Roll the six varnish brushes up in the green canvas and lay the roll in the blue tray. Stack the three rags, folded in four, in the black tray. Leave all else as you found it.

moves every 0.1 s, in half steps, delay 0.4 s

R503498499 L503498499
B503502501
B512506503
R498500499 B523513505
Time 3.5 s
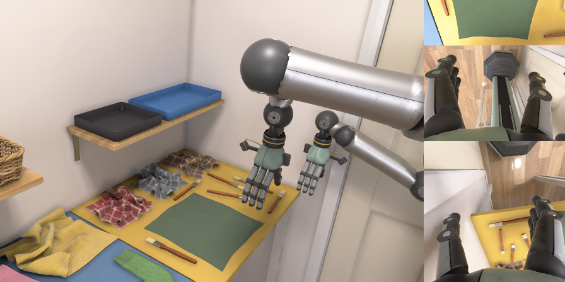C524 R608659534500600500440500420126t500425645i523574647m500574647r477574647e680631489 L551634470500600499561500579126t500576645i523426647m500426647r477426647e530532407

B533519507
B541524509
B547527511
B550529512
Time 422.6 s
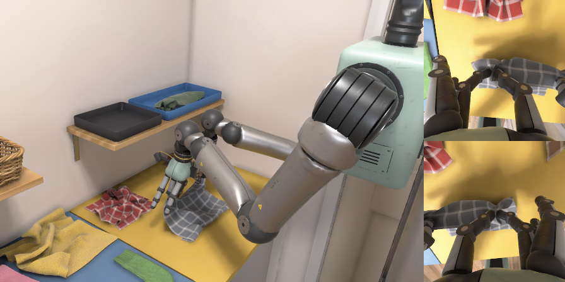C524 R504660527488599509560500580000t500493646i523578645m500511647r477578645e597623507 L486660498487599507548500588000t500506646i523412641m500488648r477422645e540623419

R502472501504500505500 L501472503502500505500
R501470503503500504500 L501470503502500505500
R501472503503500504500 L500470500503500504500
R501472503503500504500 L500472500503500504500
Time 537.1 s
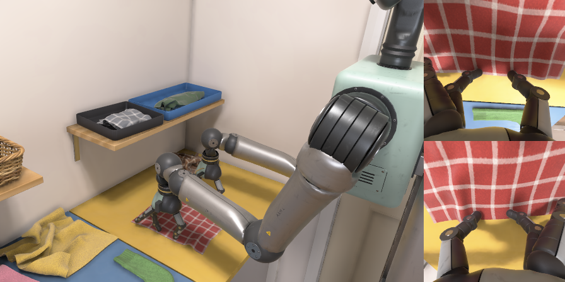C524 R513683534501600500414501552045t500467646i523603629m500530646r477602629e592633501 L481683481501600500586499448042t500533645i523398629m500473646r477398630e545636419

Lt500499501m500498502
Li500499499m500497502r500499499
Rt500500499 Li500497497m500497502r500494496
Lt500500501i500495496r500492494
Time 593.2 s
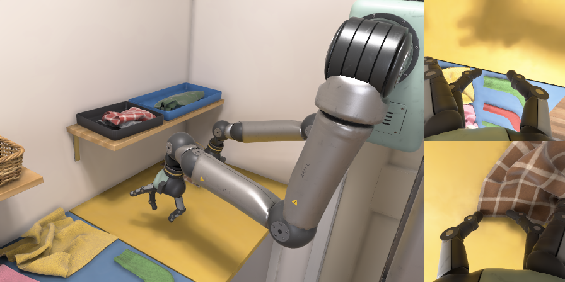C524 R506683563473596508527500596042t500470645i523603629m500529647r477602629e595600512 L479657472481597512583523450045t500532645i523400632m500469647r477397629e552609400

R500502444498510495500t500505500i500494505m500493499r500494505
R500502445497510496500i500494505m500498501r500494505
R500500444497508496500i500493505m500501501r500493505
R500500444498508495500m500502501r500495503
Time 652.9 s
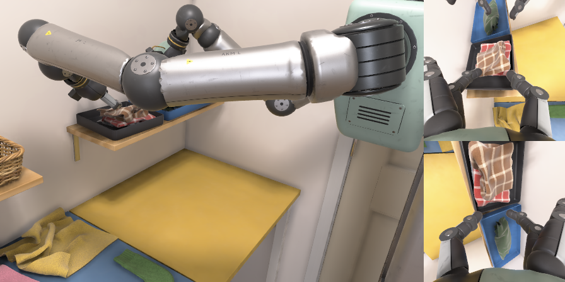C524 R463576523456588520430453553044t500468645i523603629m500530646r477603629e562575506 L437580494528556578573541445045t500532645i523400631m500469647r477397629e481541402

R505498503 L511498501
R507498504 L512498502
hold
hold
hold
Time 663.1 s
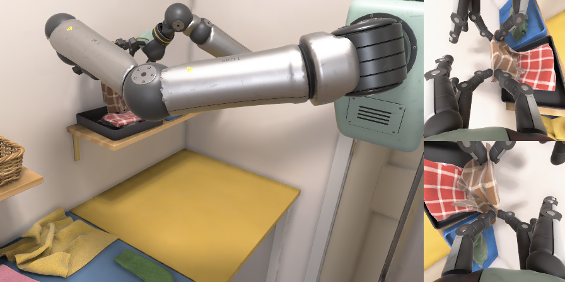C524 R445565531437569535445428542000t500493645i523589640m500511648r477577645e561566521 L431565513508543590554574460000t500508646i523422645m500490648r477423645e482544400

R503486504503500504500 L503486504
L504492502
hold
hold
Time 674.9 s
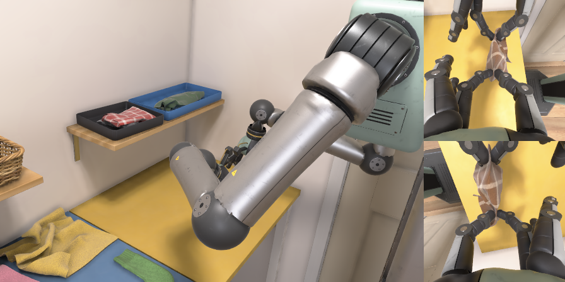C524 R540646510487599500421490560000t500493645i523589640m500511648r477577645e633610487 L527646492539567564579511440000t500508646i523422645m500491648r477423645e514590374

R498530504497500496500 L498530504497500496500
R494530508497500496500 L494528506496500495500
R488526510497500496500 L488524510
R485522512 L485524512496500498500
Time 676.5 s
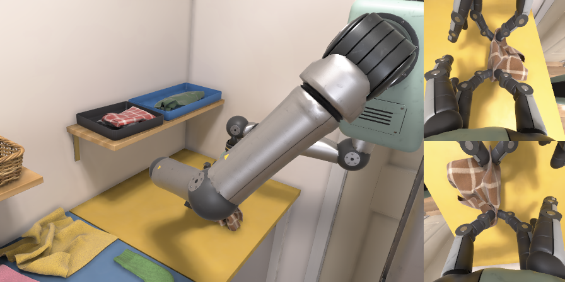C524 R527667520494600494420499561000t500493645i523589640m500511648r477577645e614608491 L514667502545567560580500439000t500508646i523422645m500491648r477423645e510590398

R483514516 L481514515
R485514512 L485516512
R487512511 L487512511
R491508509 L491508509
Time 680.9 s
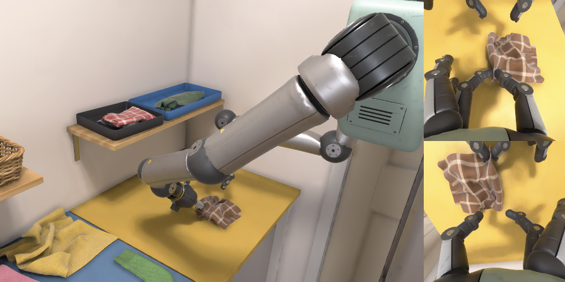C524 R520665530495600493420500561041t500470645i523603629m500528647r477602629e605606496 L504675509545567560580501440000t500508646i523422645m500491648r477423645e509585416

hold
Re486496506
Rt500501500
R502500501499500502500t500504500m500496500
R502504501496500503500t500505500m500495500
R502512505493500505500t500505500m500495500
R501520507489500508500t500502500i500499501m500498500
R501526512485500510500t500507498i500497503m500490497r500498502e481492501
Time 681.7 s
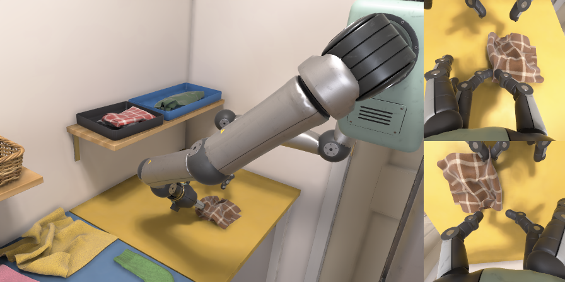C524 R520665530495600493420500561040t500470645i523603629m500528647r477602629e604606497 L504675509545567560580500440000t500508646i523422645m500491648r477423645e509585416

R500528513486500513500t500502500i500499500m500499500r500501500e480492508
R501526512487500511500t500506498i500499501m500493498r500499501e485494512
R502526508489500508500t500499501i500500499m500503502r500501499e485494515
R500520504493500505500i500503497m500502501e492496516
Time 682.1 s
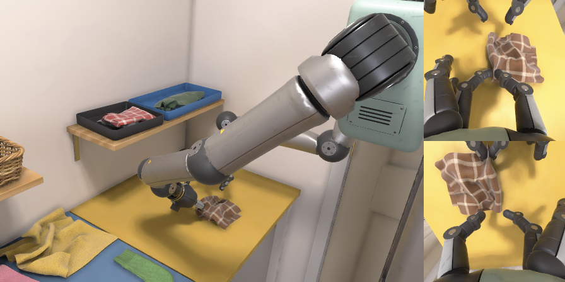C524 R519668531490599487420500561031t500475645i523603629m500524646r477602629e601605496 L504675509545567560580501440000t500508646i523422645m500491648r477423645e509585416

R499518502495500504500
R501516498i500503498
R502514496m500501500
R500514496i500503497
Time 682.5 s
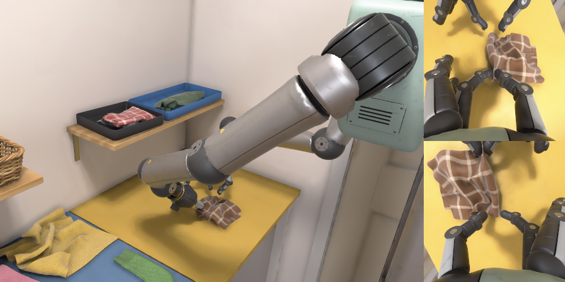C524 R519674533484596478420500560023t500478644i523600632m500519646r477601631e599604498 L504675509545567560580501440000t500508646i523422645m500491648r477423645e509585416

R499514497i500502498
R500508500i500501499
R501504498
R501502498
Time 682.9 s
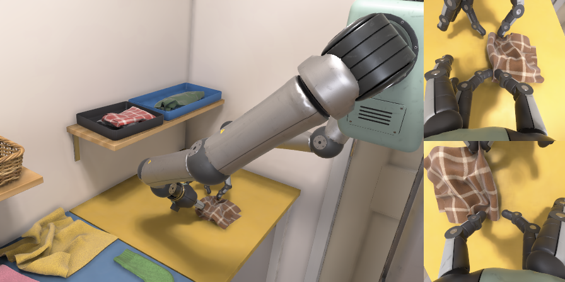C524 R518678533482596476420500560027t500477645i523601630m500522646r477601631e599604499 L504675509545567560580501440000t500508646i523422645m500491648r477423645e509585416

hold
hold
Rt500501500
Rt500504500m500496500
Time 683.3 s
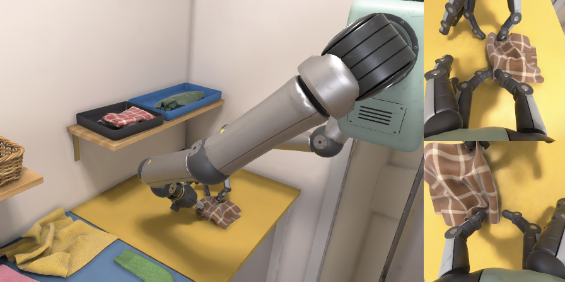C524 R518681533482596476420500560027t500477645i523603629m500522646r477601631e599604500 L504675509545567560580501440000t500508646i523422645m500491648r477423645e509585416

Rt500506500m500495500
hold
Rt500506500m500495500
Rt500506500m500495500
Rt500506500m500495500
Rt500506500m500495500
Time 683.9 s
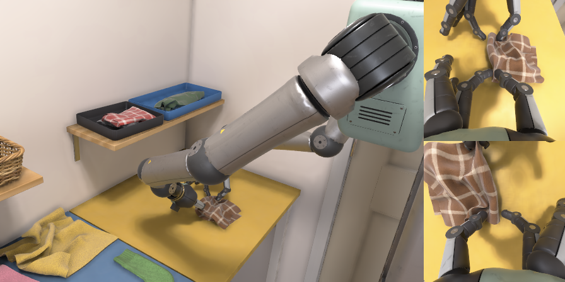C524 R518681533482596476420500560023t500479645i523603629m500519646r477601631e599604500 L504675509545567560580501440000t500508646i523422645m500491648r477423645e509585416

Rt500506500m500495500
Rt500506500m500495500
Rt500506499m500494499
Rt500506499m500493499
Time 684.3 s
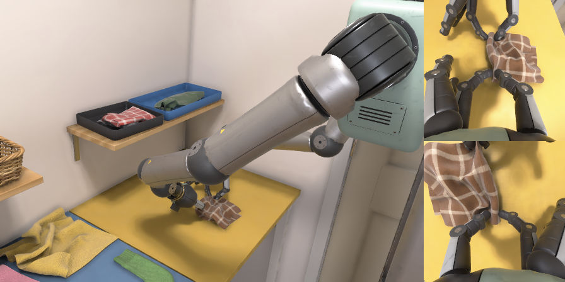C524 R518681533482596476420500560010t500486645i523603629m500514647r477601631e599604500 L504675509545567560580501440000t500508646i523422645m500491648r477423645e509585416

Rt500506499m500494499
Rm500493499
Rt500507497i500499501m500490496r500501499
Rt500515492i500495505m500477488r500498501
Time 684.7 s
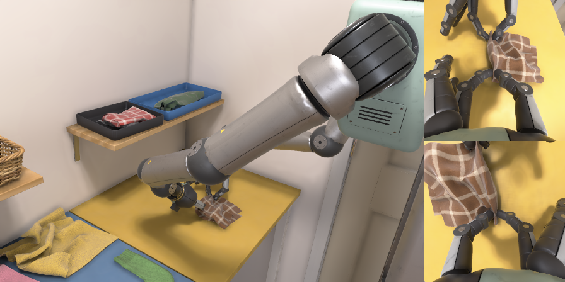C524 R518681533482596476420500560001t500491646i523603629m500510648r477601631e599604500 L504675509545567560580501440000t500508646i523422645m500491648r477423645e509585416

Rt500523487i500494505m500467480r500495504
Ri500494505m500466479r500493505
Rt500523487i500494505r500495504
Ri500494505r500497502
Ri500493505r500499501
Rr500499501
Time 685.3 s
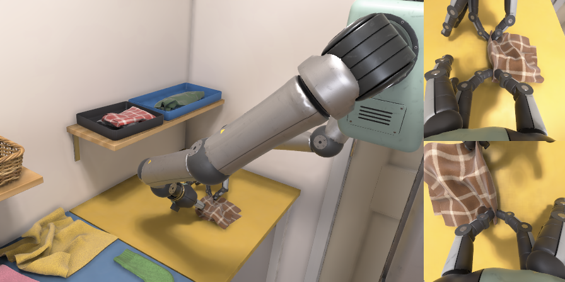C524 R518681533482596476420500560000t500492646i523598633m500509647r477595635e599604500 L504675509545567560580501440000t500508646i523422645m500491648r477423645e509585416

Rr500498501
Ri500496502
Ri500496503r500499500
Ri500495503
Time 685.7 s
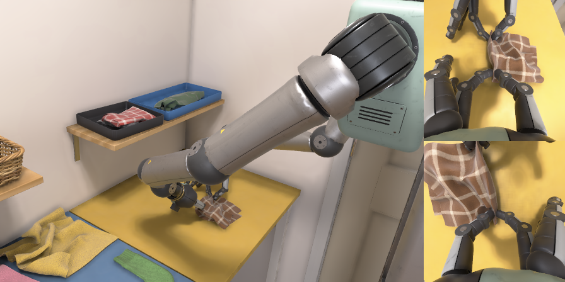C524 R518681533482596476420500560000t500492646i523592638m500509647r477590639e599604500 L504675509545567560580501440000t500508646i523422645m500491648r477423645e509585416

hold
Ri500500499
Ri500500499
Ri500499500
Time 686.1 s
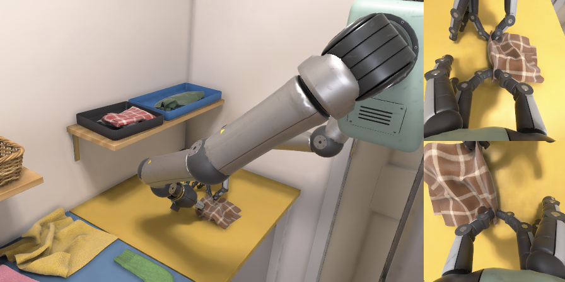C524 R518681533482596476420500560000t500492646i523587641m500509647r477584643e599604500 L504675509545567560580501440000t500508646i523422645m500491648r477423645e509585416

Ri500495502
Ri500494503
R503496499
R503492499503500499500 L504496497
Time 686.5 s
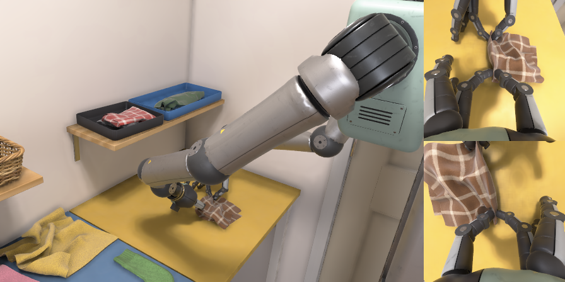C524 R518681533482596476420500560000t500492646i523584642m500509647r477584643e599604500 L504675509545567560580501440000t500508646i523422645m500491648r477423645e509585416

R504488497504500497500 L504494497
R506482497505500496500 L501492498
R508476498507500495500 L503488499
R510474498507500495500 L504486497
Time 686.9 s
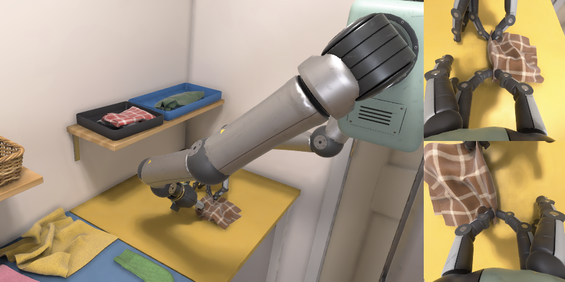C524 R518680533483596477420500560000t500492646i523578645m500509647r477584643e600604500 L504675509545567560580501440000t500508646i523422645m500491648r477423645e509585416

R511470497507500495500 L505484496
R513464493509500496500 L507476495
R516462491508502498500 L511468492501500503500
R517460489508500498500 L515462490503500504500
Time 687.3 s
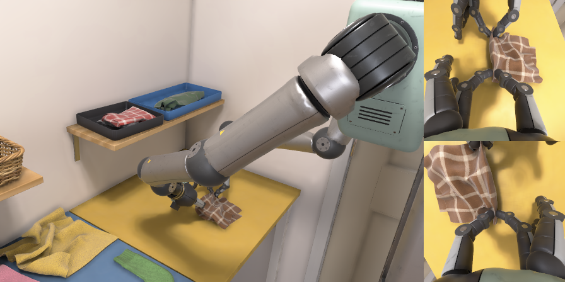C524 R519676533486597482420500560000t500492646i523578645m500509647r477584643e601605498 L504673509545567560580501440000t500508646i523422645m500491648r477423645e509585414

R518456487508500498500 L514458487503500504500
R517456489508500498500 L514460487503500504500e493500462
R515456488507500499500 L512460490503500504500
R515456490509500500500 L512458490503500504500
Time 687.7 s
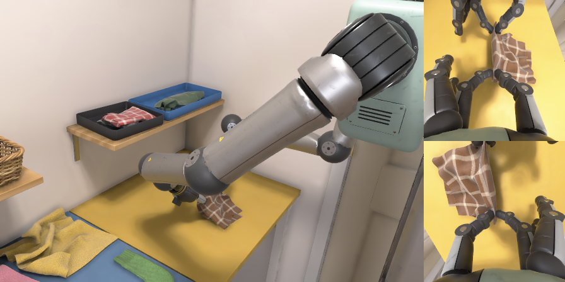C524 R522669532488598487421498561000t500492646i523578645m500509647r477584643e604606495 L506668508544567560580502440000t500508646i523422645m500491648r477423645e508586409

R512456490510500503500 L510454490506500506500
R509454491509500505500e519504490 L507454490508500506500
R507454490508500506500e523506492 L506454489507500508500
R506454492507500508500e521504495 L505452491507500508500
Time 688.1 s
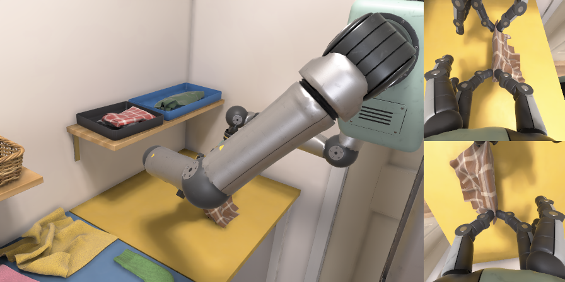C524 R525658529488599495421494560000t500492646i523578645m500509647r477584643e608607489 L508658506541567561580506440000t500508646i523422645m500491648r477423645e508587397

R506456492507500508500e516502495 L505454491507500508500
R504458493507500508500e511502497 L504456493507500508500
R505468496506500506500e507502499 L504466493505500507500
R504478497504500505500e503500499 L503478495
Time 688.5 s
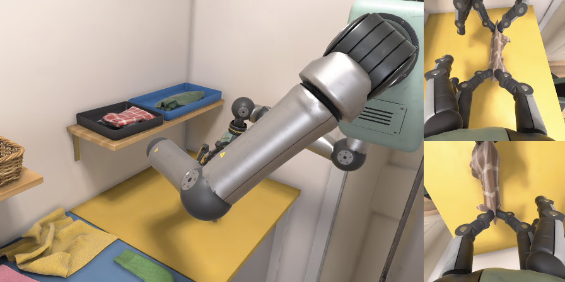C524 R527648527483599501421486560000t500492646i523578645m500509647r477584643e614608487 L510648504537566565579514440000t500508646i523422645m500491648r477423645e508587388

R504488497 L504488497502500501500
R503494499 L503494499502500501500
hold
hold
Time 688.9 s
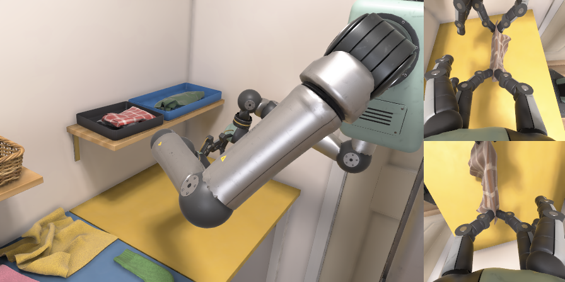C524 R527641526478597505422479559000t500492646i523578645m500509647r477584643e616609486 L510641502534566567578520441000t500508646i523422645m500491648r477423645e507587383

hold
hold
hold
hold
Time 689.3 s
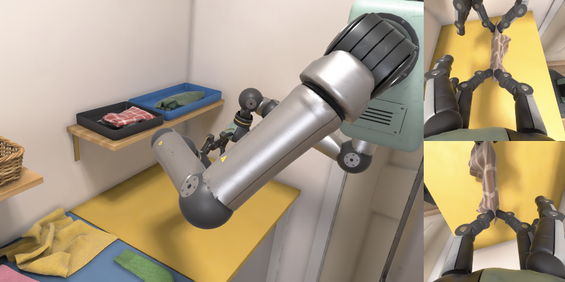C524 R527640525478597505422479559000t500492646i523578645m500509647r477584643e616608485 L510640502534565568578521441000t500508646i523422645m500491648r477423645e508587383

hold
hold
hold
hold
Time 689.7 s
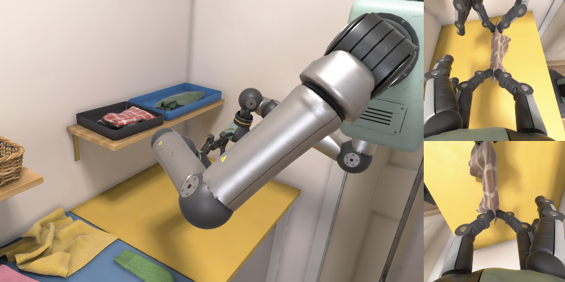C524 R527640525478597505422479559000t500492646i523578645m500509647r477584643e616608485 L510640502534565568578521441000t500508646i523422645m500491648r477423645e508587383

hold
hold
hold
hold
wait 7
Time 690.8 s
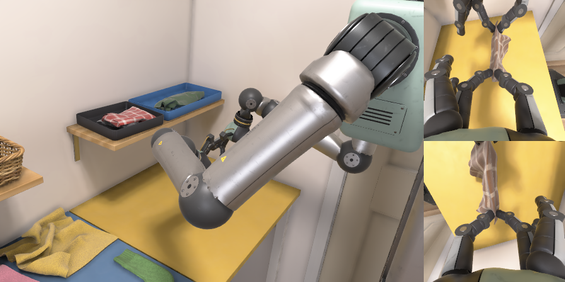C524 R527640525478597505422479559000t500492646i523578645m500509647r477584643e616608485 L510640502534565568578521441000t500508646i523422645m500491648r477423645e508587383

hold
hold
hold
hold
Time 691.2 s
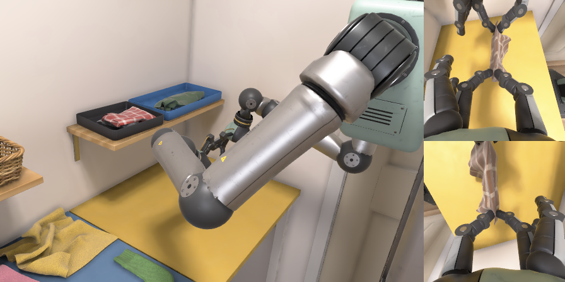C524 R527640525478597505422479559000t500492646i523578645m500509647r477584643e616608485 L510640502534565568578521441000t500508646i523422645m500491648r477423645e508587383

hold
hold
hold
hold
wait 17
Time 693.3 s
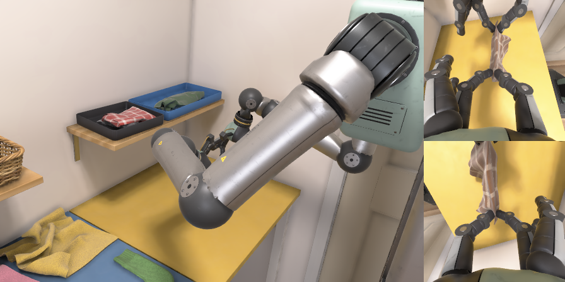C524 R527640525478597505422479559000t500492646i523578645m500509647r477584643e616608485 L510640502534565568578521441000t500508646i523422645m500491648r477423645e508587383

hold
hold
hold
hold
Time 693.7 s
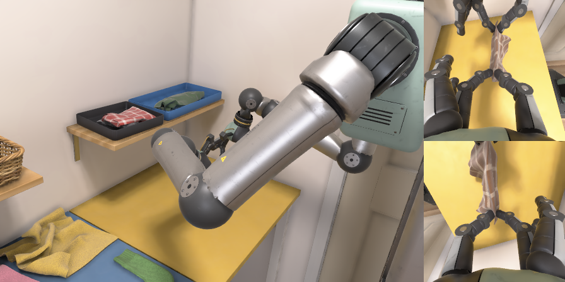C524 R527640525478597505422479559000t500492646i523578645m500509647r477584643e616608485 L510640502534565568578521441000t500508646i523422645m500491648r477423645e508587383

hold
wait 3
R501490498504502502500 L499490497501500503500
R499480497504502505500 L496480495503500506500
R496466495507500508500 L492464494506500510500
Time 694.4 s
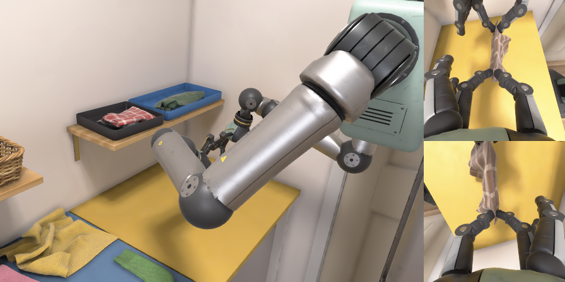C524 R527640525478597505422479559000t500492646i523578645m500509647r477584643e616608485 L510640502534565568578521441000t500508646i523422645m500491648r477423645e508587383

R491452491510500512500 L491450491510500512500
R490442490512500515500 L489440487512500515500
R488438489511500517500 L486438488512500515500
R485436490512500515500 L484436487512500515500
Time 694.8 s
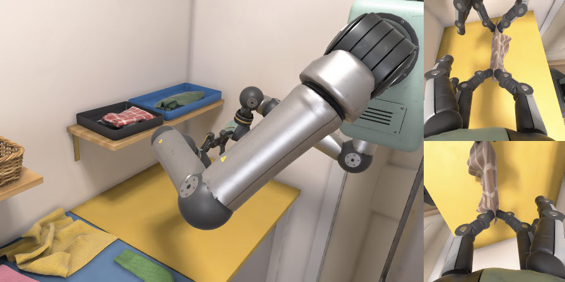C524 R526636525475596508423475559000t500492646i523578645m500509647r477584643e617609487 L509636502531565569577525442000t500508646i523422645m500491648r477423645e507586381

R482436491512500515500 L483436489512500515500
R480434491512500515500 L479434489512500515500
R477432492512500515500 L476432490512500515500
R475432491512500515500 L474432489512500515500
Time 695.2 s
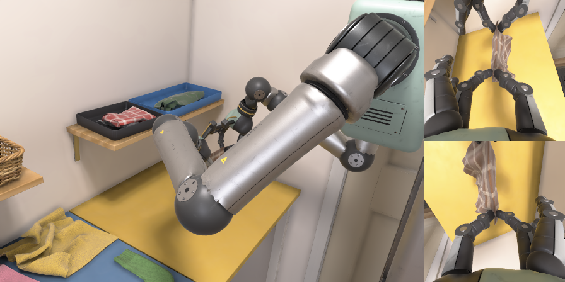C524 R522623522464592517427461556000t500492646i523578645m500509647r477584643e619609491 L505623499524562575574539445000t500508646i523422645m500491648r477423645e506583373

R472430489512500515500e467492532 L473428488512500515500
R472430489510500515500e461490527 L473430488510502515500
R472428489510500515500 L473430488510502515500
R472430492510500515500 L472430489511500513500
